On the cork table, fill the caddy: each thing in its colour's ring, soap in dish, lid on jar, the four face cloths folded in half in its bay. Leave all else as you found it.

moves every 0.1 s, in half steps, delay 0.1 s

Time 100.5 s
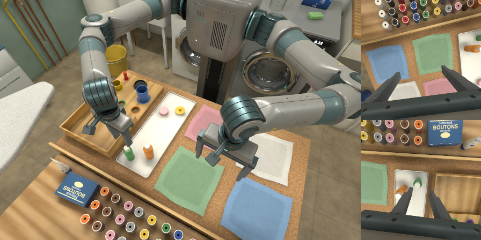C556 R447667339501600501415500553051e426605422 L529650309500600500415500553128e609595338

R502580495
R500582500
R501574502
R501558502
R501536502
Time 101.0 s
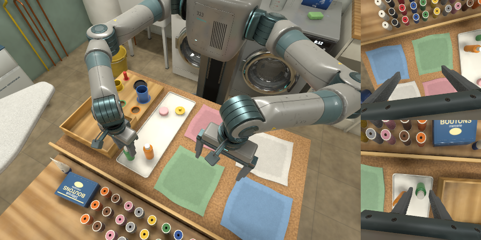C556 R448682337500600501415500553051e428613420 L529650309500600500415500553128e609595338

R499516503
hold
hold
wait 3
R498498505
hold
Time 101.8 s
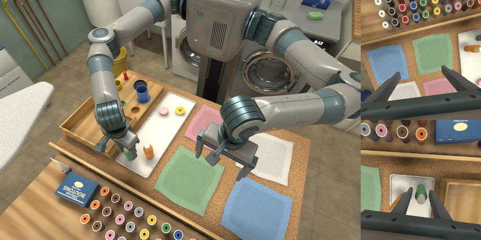C556 R448686336500600500415500553051e428616420 L529650309500600500415500553128e609595338

hold
hold
hold
R499498503500500500496
hold
R499498503500500500496
